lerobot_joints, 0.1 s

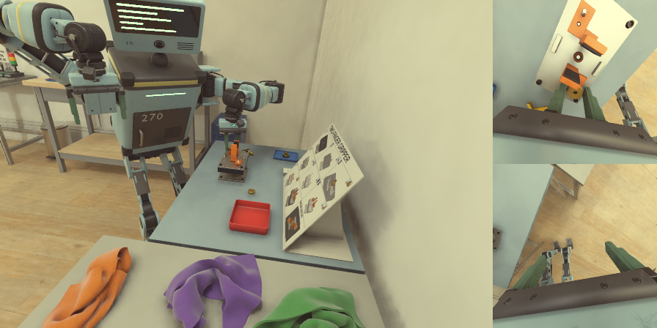R joints 11 135 35 115 133 -81 42, 408 -288 294, 0 0 -100, 0 -100 0, 110. L joints 118 48 -87 126 91 -92 52, 403 181 103, 0 0 -100, -46 -89 0, 32. Torso joints 388. Base. Camera 1234 -396 531, -70 56 -45, 60 80 7
{"right_j1.pos": 11.2, "right_j2.pos": 134.8, "right_j3.pos": 34.6, "right_j4.pos": 114.6, "right_j5.pos": 132.7, "right_j6.pos": -81.2, "right_j7.pos": 41.8, "right_grip.pos": 100, "left_j1.pos": 117.8, "left_j2.pos": 47.5, "left_j3.pos": -87.1, "left_j4.pos": 126.3, "left_j5.pos": 91.3, "left_j6.pos": -92.0, "left_j7.pos": 51.7, "left_grip.pos": 29, "t1.pos": 388.5, "forward.pos": 0.0, "left.pos": 0.0, "turn_left.pos": 0.0}

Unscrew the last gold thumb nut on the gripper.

{"right_j1.pos": 11.1, "right_j2.pos": 134.8, "right_j3.pos": 34.6, "right_j4.pos": 114.6, "right_j5.pos": 132.7, "right_j6.pos": -81.2, "right_j7.pos": 41.8, "right_grip.pos": 100, "left_j1.pos": 117.0, "left_j2.pos": 47.3, "left_j3.pos": -86.1, "left_j4.pos": 126.3, "left_j5.pos": 90.9, "left_j6.pos": -92.8, "left_j7.pos": 23.4, "left_grip.pos": 29, "t1.pos": 388.5, "forward.pos": 0.1, "left.pos": 0.0, "turn_left.pos": 0.0}
